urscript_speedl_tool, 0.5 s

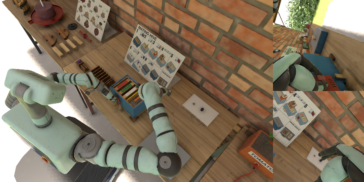R 125 814 467, 0 100 0, 82 0 57, 81, tips 13 -10 103, 18 89 104, 3 90 105. L -134 971 554, 44 88 19, -67 18 72, 3, tips 13 -28 104, 13 -50 105, 6 -37 53. Base. Camera 1071, 0 85 53, 100 0 0

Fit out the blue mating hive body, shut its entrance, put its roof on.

speedl(in_tool([0.000, 0.000, 0.000, 0.00, 0.00, 0.00]), a=5) # right
rq_move(0) # right
set_thumb([0.000, 0.000, 0.000]) # right
set_index([0.000, 0.000, 0.000]) # right
set_middle([0.000, 0.000, 0.000]) # right
speedl(in_tool([0.005, 0.008, 0.020, 0.02, -0.01, 0.01]), a=5) # left
rq_move(255) # left
set_thumb([0.000, 0.000, 0.000]) # left
set_index([0.000, 0.000, 0.000]) # left
set_middle([0.000, 0.000, 0.000]) # left
set_base([0.000, 0.000, 0.000])
